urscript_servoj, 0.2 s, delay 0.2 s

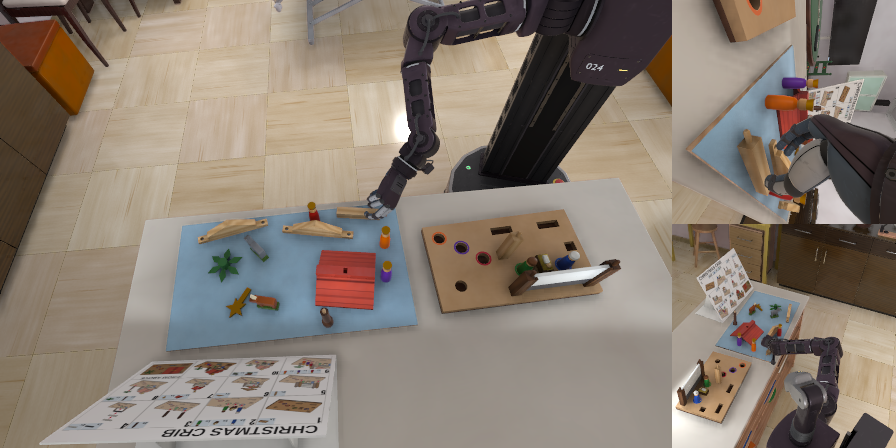R joints 94 70 -119 91 25 -46 35, 546 -490 799, 12 -70 -71, 98 17 0, 33, tips 13 16 105, 20 62 105, 5 62 105, -8 33 55, -18 33 50. Torso joints 542. Base. Camera 1023 -386 1597, -45 -19 -87, -27 96 -7
servoj([1.6342, 1.2266, -2.0782, 1.5835, 0.4337, -0.8077, 0.6168])
rq_move(149)
set_thumb([0.013, 0.016, 0.105])
set_index([0.020, 0.062, 0.105])
set_middle([0.005, 0.062, 0.105])
set_ring([-0.008, 0.033, 0.055])
set_little([-0.018, 0.033, 0.050])
set_torso([0.542])
set_base([0.000, 0.000, 0.0000])

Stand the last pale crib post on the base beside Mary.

servoj([1.6192, 1.2204, -2.0764, 1.5764, 0.4230, -0.8043, 0.6317])
set_middle([0.005, 0.063, 0.106])
set_ring([-0.008, 0.033, 0.054])
